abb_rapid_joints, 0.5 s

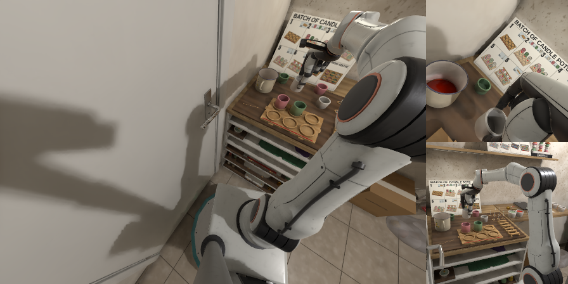R joints 14 12 91 -5 45 -22, 706 -122 135, 1 0 -100, 99 -13 1, 32, tips 21 30 177, 21 104 178, 9 62 92, -14 58 82, -30 58 74. Torso joints 377. Camera 8 170 578, 50 11 -86, 21 -98 0
MoveAbsJ [14.0,12.5,91.3,-5.0,45.4,-22.4], vmax, fine, tool0;
g_MoveTo 31.6;
Set_thumb [21.5,29.9,176.7];
Set_index [20.9,103.7,177.8];
Set_middle [9.2,61.8,92.2];
Set_ring [-13.7,57.9,82.5];
Set_little [-30.3,58.2,74.5];
Set_torso [377.4];

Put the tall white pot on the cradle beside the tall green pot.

MoveAbsJ [23.2,2.3,99.5,1.2,50.0,-36.5], vmax, fine, tool0;
g_MoveTo 17.9;
Set_thumb [22.1,42.6,174.6];
Set_index [22.3,91.3,175.9];
Set_middle [9.2,64.5,88.8];
Set_ring [-14.1,60.3,80.0];
Set_little [-30.6,59.8,72.4];
